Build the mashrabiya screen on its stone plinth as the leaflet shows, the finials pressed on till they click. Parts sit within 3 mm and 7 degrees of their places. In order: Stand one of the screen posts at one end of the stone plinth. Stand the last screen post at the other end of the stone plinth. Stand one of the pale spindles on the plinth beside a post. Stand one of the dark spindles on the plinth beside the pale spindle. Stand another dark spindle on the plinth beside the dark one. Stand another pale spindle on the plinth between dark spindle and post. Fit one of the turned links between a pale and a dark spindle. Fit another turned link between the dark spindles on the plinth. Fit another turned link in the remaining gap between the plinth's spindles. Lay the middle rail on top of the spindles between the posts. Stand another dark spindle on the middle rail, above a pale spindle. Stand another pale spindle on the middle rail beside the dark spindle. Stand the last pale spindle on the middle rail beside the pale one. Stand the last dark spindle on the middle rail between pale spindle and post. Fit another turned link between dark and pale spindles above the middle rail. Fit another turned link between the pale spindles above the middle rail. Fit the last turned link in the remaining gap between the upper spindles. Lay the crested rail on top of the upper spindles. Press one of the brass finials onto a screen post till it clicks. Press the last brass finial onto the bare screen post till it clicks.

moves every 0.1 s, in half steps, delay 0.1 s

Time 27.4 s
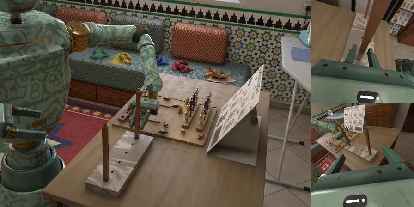C527 R427619441586532539542500409110e309599418 L491663512473550418405500531034e487602623

L503506510
L509496523
L514486539
L522480550
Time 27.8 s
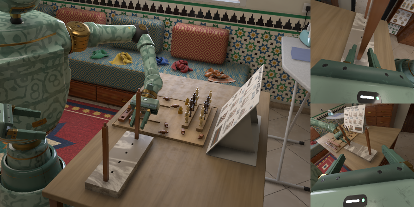C527 R427619441586532540542500409110e309599418 L492662513473550418405500531034e486602624

L532476555502496500500
L554472556508486499500
L575470558514476496500
L593472556518470496500
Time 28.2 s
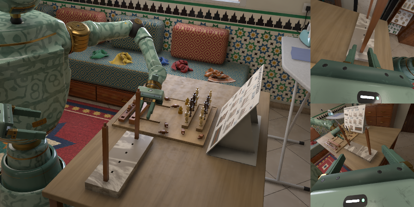C527 R427619441586532540542500409110e309599418 L497657522475551417404500529034e481597631

L601474555518468498500
L604480553520468498500
L604484553520468498500
L604488553518468500500
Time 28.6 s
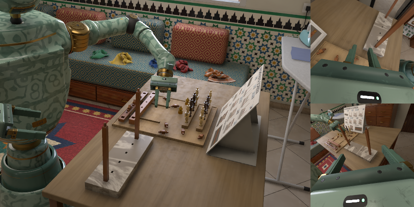C527 R427619441586532540542500409110e309599418 L518649534496562422400500505034e477594635

L606490553516468502500
L607496555518468502500
L604504553518468502500
L600520549521466504500
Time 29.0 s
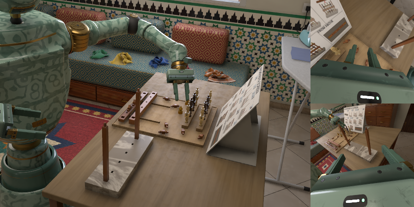C527 R427619441586532539542500409110e309599418 L540646544513571431402500482034e479594633

L589536545521464508500
L562548531517470506500
L534548518512480503500
L513534509506492501500
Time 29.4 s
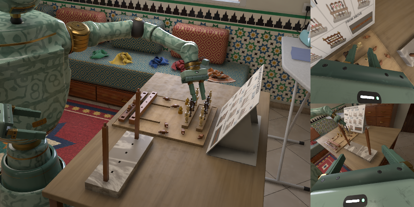C527 R427619441586532539542500409110e309599418 L556649552523579444408500461034e484597627

hold
L500508504
hold
L500508502
L503518494
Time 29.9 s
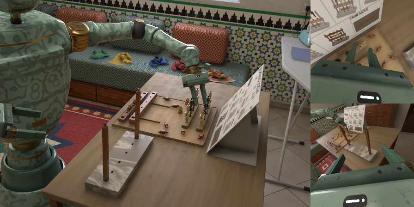C527 R427619441586532539542500409110e309599418 L559654553526582449411501455034e485598626

L506528485
L508536479
L508536479500500502500
L508532483
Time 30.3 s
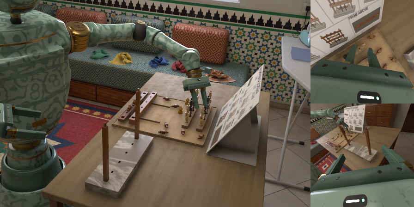C527 R427619441586532539542500409110e309599418 L560658550526582449410500455034e487600623

L507528489e521504470
hold
L504508502
L500506504498502502500
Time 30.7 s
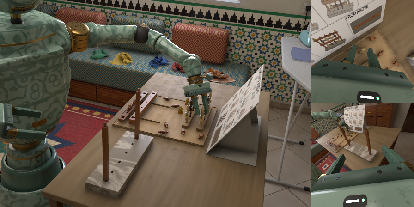C527 R427619441586532540542500409110e309599418 L561663547526582449411500455034e490601620

hold
hold
L502506504500500500466
hold
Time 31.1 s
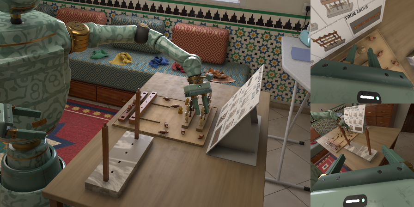C527 R427619441586532540542500409110e309599418 L561663546525582448410499456034e490601619

hold
L500504504
L500500504
L500482502
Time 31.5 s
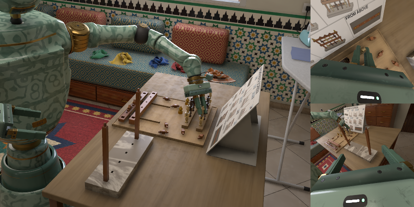C527 R427619441586532539542500409110e309599418 L561663547525582448410500456013e490601619

L500462496
L491456471
L480460444500504500500
L467472419498506500500
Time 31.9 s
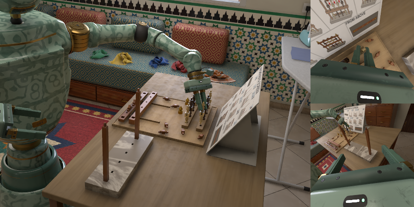C527 R427619441586532540542500409110e309599418 L560656544525582448410500456013e489599620

L458482408
L449490405496504500500
L446492407496506500500
L442496410498506500500
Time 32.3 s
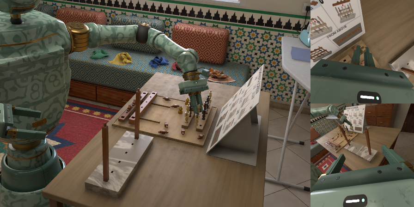C527 R427619441586532539542500409110e309599418 L553651528524581447409500458013e492600615

L438498410
L434500413500504500500
L433500417e531500416
L427502421502502502500e530496410
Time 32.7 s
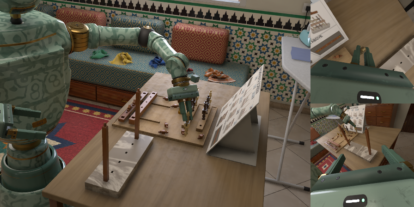C527 R427619441586532539542500409110e309599418 L539650506523581446408500461013e496601607

L425500424
L422502426502500504500
L420502428504500504500
L416502433
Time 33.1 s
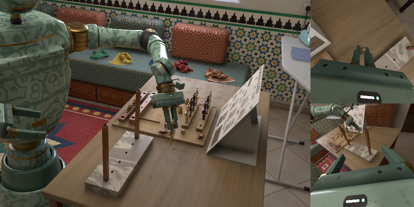C527 R427619441586532540542500409110e309599418 L523649489521582447408500462013e500601596

L416502435502498502500
L413504437500496500500
L409506442498494500500e501496381
L406512448496494498500
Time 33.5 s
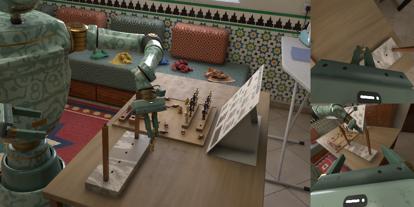C527 R427619441586532539542500409110e309599418 L508649476521584450408500461013e502602581

L406516454496496498500
L407522460496496500500
L412524465
L429522476498498500500
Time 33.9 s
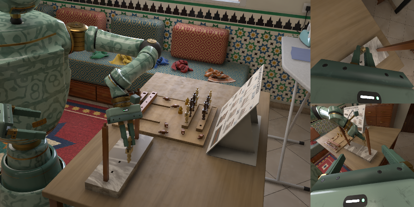C527 R427619441586532539542500409110e309599418 L486652464524582449410500457013e501603565

L448516484
L473510495
L492504501
hold
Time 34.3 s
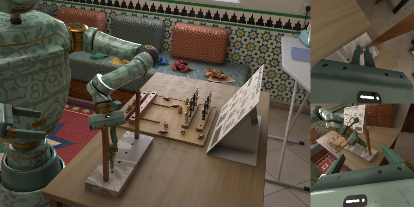C527 R427619441586532539542500409110e309599418 L474656459525582448410500456013e499606556

hold
hold
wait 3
L503508506500506498500
L501516508500512498500
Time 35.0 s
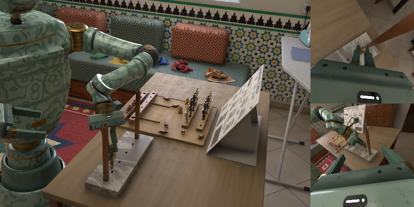C527 R427619441586532540542500409110e309599418 L474656459525582448410500456013e499606556

L501522510500510498500
L501522508
L500522504500502500500
L500522504
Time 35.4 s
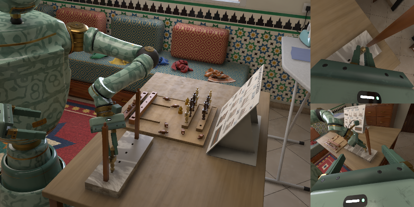C527 R427619441586532540542500409110e309599418 L474659460523581447408500461013e499608558

L502516504
hold
hold
L500504504500500500521
hold
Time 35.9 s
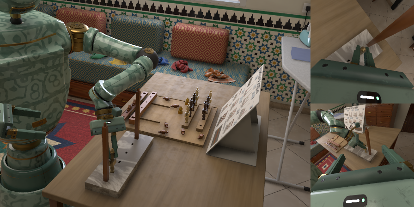C527 R427619441586532539542500409110e309599418 L474662460522582447408500462013e499609558

hold
hold
L501498506
L496482517
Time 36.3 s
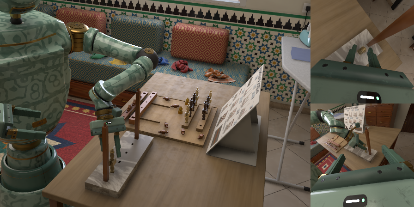C527 R427619441586532540542500409110e309599418 L474662460522582447408500462034e499609558

L495464527500498500500
L502446538500494500500
L517434546500490500500
L532424553502486500500e504440500
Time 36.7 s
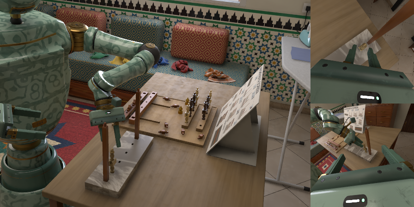C527 R427619441586532540542500409110e309599418 L474655464523582447408501460034e500605561

L544418558502482500500
L557420562502478502500
L568432569502476502500
L576448574502472502500
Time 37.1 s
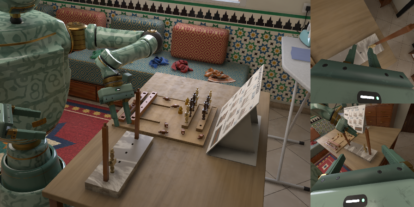C527 R427619441586532540542500409110e309599418 L483636477530582452415500448034e502595572

L585464577502470502500
L591478579502470502500
L593490580502470500500
L593498582502470500500
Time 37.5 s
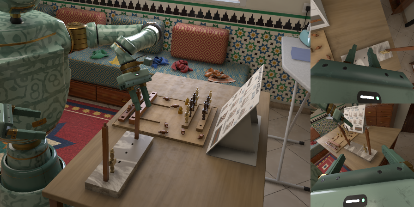C527 R427619441586532540542500409110e309599418 L498629490537583458426500433034e502591588

L593506582502470500500
L591512583500468500500
L589518583500466500500
L586522585500466500500
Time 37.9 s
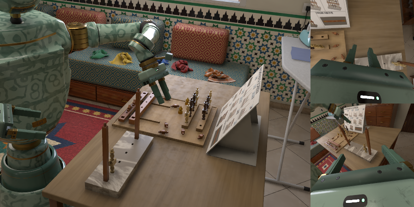C527 R427619441586532540542500409110e309599418 L519630508546583469444500417034e498592603

L582528588500466498500e498496502
L578534588500466498500
L576538588500466498500
L574544588500464498500
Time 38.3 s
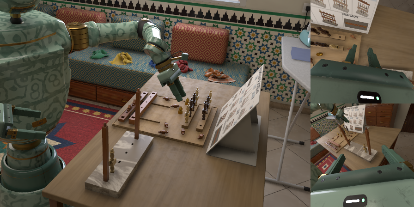C527 R427619441586532540542500409110e309599418 L536635526552583481466500406034e494593613

L572544589500464496500
L568548591500466498500
L564550592500468498500
L558552590500470500500
